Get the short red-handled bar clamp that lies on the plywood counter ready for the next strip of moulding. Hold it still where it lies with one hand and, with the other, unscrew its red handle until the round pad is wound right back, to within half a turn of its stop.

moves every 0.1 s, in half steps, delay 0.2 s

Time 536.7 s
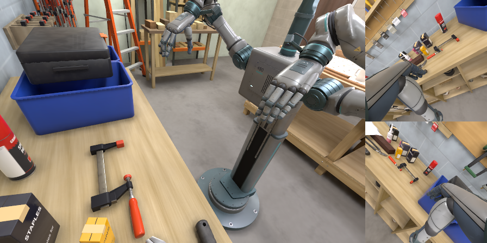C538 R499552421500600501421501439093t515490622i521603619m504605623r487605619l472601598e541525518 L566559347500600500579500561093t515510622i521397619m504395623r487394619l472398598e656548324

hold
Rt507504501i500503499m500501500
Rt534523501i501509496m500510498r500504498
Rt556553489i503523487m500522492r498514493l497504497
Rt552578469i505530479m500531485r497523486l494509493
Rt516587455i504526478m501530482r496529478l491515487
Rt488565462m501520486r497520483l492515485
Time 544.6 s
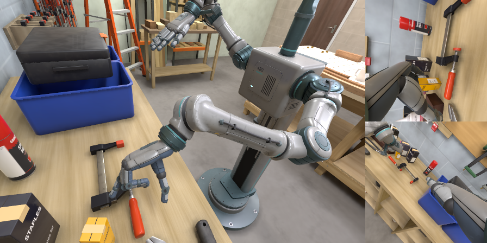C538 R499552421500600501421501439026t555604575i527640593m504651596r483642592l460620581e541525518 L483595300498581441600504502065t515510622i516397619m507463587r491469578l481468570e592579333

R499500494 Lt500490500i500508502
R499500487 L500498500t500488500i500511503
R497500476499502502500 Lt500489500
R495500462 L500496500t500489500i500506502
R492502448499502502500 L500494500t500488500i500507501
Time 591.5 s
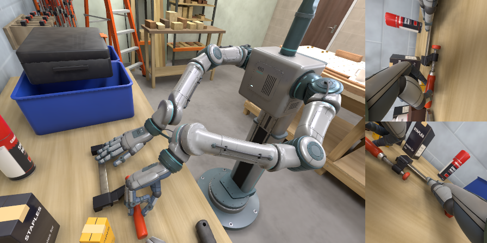C538 R465625347480598491411478460026t555604575i527641591m504649598r482642592l460620581e533558436 L483614300492578438599513503000t515464620i516433622m507466582r491470574l483469565e597591333

Rm499494507 Lt506468481i506535485m500501496r500501496l501500496
Lt506467480i506536484m500501496r500501496l501500497
Rm499494507 Lt506467481m500501496r500501496l500500497
L494520498t504477488i505524489m500500496r500500496
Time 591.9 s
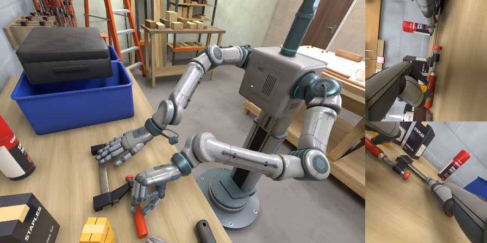C538 R465625347481598491411479460027t555604575i527641591m504650597r482642592l460620581e533559436 L484613301477570432595532501000t516462619i516436622m507467576r492471570l483469560e604600333

Rm500494506 L495520497504500491500t503485492i504522490
L493518493511500474500t499516507i498485503m500500502r500499502l500500504
L490516490518498456500t501501502i500499500m500497513r500497510l499499512
Rm500493507 L488516489523498445500t502497500i502508498m500498509r500498507l500499509
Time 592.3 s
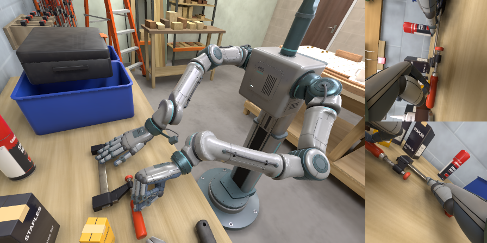C538 R465625347481598491411479460026t555604575i527641591m504650597r482642592l460620581e533559436 L483612301477570432595532501000t516451615i517443620m506467572r492472566l483469557e603599333

L487514486526498441500t502490496i502514496m500499503r500499501l501499503
L491516489522498450500t501489495i502514496m500501498r500501496l501500497
Rm500492508 L495520489519500462500t500494498i501506498m500501498
L498522492516500470500t499497500i500503499r500501497
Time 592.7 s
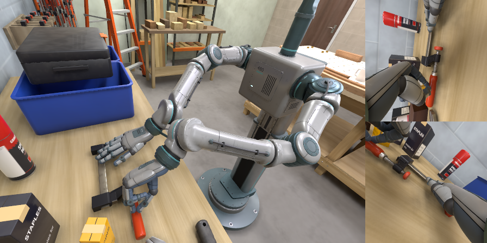C538 R465625347481598491411479460026t555604575i527641591m504650597r482642592l460620581e533559436 L482612301504582444600497503000t517454618i516440621m507466579r492470574l483469566e588585337

Rm500493508 L503522492509498480500t499504502i500500501m500500502r499500500l500500502
L506522495504498491500t498514503i499495501m500499506r499499503l500499506
Rm500493508 L508522496498500506500t498519503i499493501m500498505r499498505
L509522497492500519500t498516503i499493501m500499503r500498504l500499506
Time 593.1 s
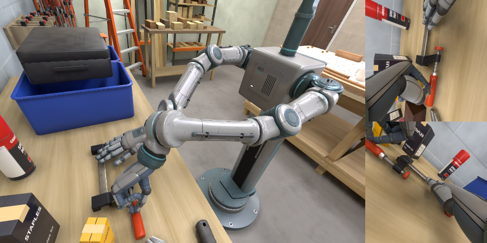C538 R465625347481598491411479460026t555604575i527641591m504649597r482642592l460620581e534559436 L481611301521585451597477501000t517454618i516439622m506466578r492471570l483469563e575572348

L509524497489500526500i499494501m500499505r500499503
L509524501484500537500i500496500r500500502
L508522503479500548500
L507514505479502551500
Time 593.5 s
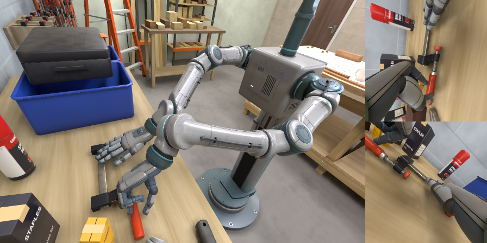C538 R465625347481598491411479460026t555604575i527641591m504650597r482642592l460620581e533559436 L482612300509584446600491503010t514472622i515431623m506464583r491468577l482468569e586582339

L505510506481502545500t501494500i501504500e561566493
L501508506487502530500t502489497i502513498m500500499r500500499e534550507
L499506502t503476491i504528494m500501496r500501496l501500497
Rm502493507 Lt504467483i507541486m500502496l502501496
